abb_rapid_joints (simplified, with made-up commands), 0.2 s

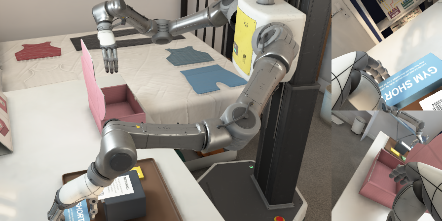R joints 50 39 -20 98 93 -94 -39, 635 -149 918, 0 9 -100, -7 99 9, 104, tips 7 -23 126, 25 126 126, 7 126 128, -11 126 123. L joints 45 60 -21 58 64 -62 5, 747 644 861, 3 -8 -100, -99 -16 -1, 55, tips 13 -15 134, 25 -86 135, 6 -86 135, -11 -86 131. Torso joints 630. Base. Camera 632 1354 1578, -13 -85 -51, -99 14 1
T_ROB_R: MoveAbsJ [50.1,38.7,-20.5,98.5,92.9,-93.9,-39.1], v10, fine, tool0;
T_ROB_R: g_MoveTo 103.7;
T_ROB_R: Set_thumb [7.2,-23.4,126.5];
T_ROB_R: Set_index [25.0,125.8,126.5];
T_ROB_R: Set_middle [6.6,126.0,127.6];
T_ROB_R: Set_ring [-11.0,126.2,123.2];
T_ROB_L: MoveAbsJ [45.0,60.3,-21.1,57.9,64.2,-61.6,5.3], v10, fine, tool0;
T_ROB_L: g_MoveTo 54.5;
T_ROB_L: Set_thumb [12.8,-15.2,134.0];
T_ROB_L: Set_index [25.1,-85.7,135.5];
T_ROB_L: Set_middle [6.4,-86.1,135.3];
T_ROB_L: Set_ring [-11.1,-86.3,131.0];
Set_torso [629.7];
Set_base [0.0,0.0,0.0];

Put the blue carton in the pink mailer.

T_ROB_R: MoveAbsJ [50.1,38.7,-20.5,98.6,92.9,-93.9,-39.0], v10, fine, tool0;
T_ROB_R: g_MoveTo 103.5;
T_ROB_R: Set_thumb [7.6,-23.0,126.4];
T_ROB_R: Set_index [25.0,125.9,126.4];
T_ROB_R: Set_middle [6.6,125.7,127.6];
T_ROB_L: MoveAbsJ [48.1,61.9,-20.9,58.5,64.6,-65.4,5.8], v300, fine, tool0;
T_ROB_L: g_MoveTo 39.5;
T_ROB_L: Set_thumb [13.7,-33.0,131.0];
T_ROB_L: Set_index [23.7,-75.3,133.8];
T_ROB_L: Set_middle [5.9,-80.8,134.8];
T_ROB_L: Set_ring [-11.1,-83.6,131.3];
Set_base [0.1,0.2,0.0];
